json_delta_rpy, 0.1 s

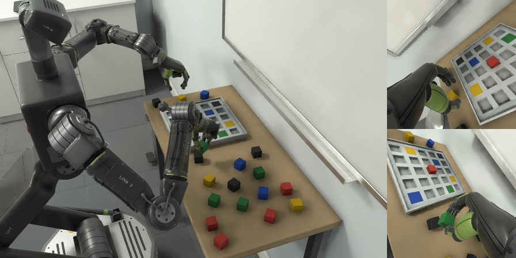R 441 -168 843, 0 -1 -100, 86 51 -1, 25, tips 15 28 124, 24 67 125, 7 68 125, -10 43 56, -22 42 51. L 480 168 879, 0 -1 -100, -100 9 -1, 38, tips 16 -20 124, 24 -73 126, 6 -73 125, -10 -40 66, -22 -39 59. Base. Camera 45 -1077 1669, 30 74 -61, 92 -40 -3

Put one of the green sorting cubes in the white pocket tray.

{"right": {"position": {"x": -0.6, "y": 23.6, "z": 0.0}, "rotation": {"roll": -0.1, "pitch": 0.1, "yaw": 3.9}, "grip": 0.10}, "left": {"position": {"x": -2.9, "y": 8.0, "z": 2.7}}}
